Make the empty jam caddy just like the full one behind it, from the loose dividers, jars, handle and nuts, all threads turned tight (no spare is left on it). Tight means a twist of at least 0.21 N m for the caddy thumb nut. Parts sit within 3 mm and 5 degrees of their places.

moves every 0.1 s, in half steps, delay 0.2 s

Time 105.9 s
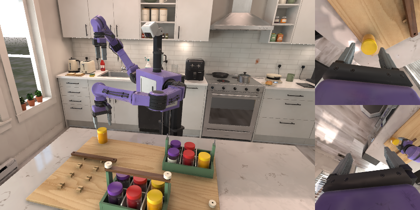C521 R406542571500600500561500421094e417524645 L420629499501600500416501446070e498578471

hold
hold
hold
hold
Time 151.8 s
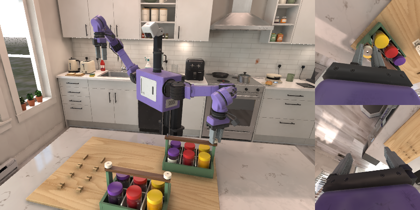C521 R406542571500600500561500421094e418524645 L569619444500600500402500483027e603575520

L501500502500628500500
L501500502500628500500
L501500502500628500500
L501500502500628500500
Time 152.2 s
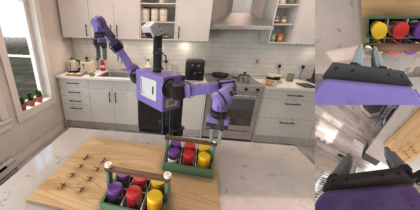C521 R406542571500600500561500421094e418524645 L569619444500600500418500558027e603570520

L501500502500628500500e495470507
L501500502500628500500
L501500502500628500500
L501498502500628500500
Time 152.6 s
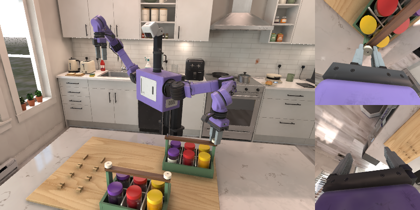C521 R406542571500600500561500421094e418524645 L569619444500600500483500599027e602566521

L501498502500628500500
L501498502500628500500
L501498502500628500500e494480501
L501498502500620500500
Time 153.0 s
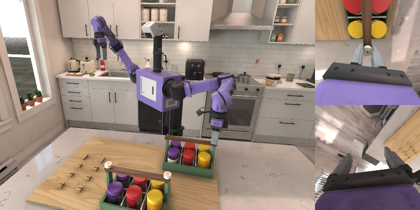C521 R406542571500600500561500421094e418524645 L569619444500600500558500581027e601563522

L500498500500582500500
L500498500500542500500
hold
hold
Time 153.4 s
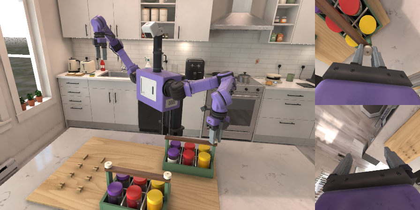C521 R406542571500600500561500421094e418524645 L569619444500600500592500538027e601560522

hold
L500498500500456500510
L500498500500412500500e503506501
L501500502500380500500
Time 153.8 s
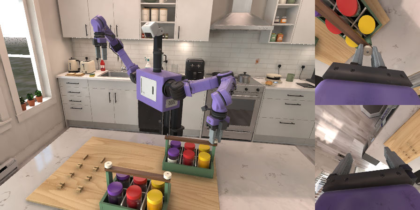C521 R406542571500600500561500421094e418524645 L569619444500600500591500542037e601561522

L501500502500374500500
L500500500500374500500
L500500500500374500500e504516500
L500500500500374500500
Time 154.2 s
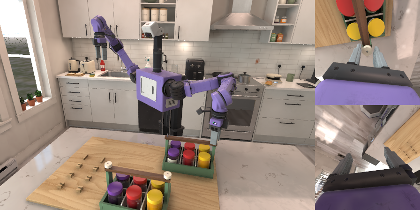C521 R406542571500600500561500421094e417524645 L569618444500600500537500593037e601563522

L500500500500372500500
L500500500500372500500
L500500500500374500500
L500500500500374500500
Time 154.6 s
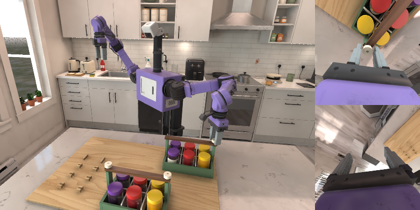C521 R406542571500600500561500421094e418524645 L569618444500600500460500592037e602567521

L500500500500374500500e503518498
L500500500500372500500
L500500500500374500500
L498500501500374500500
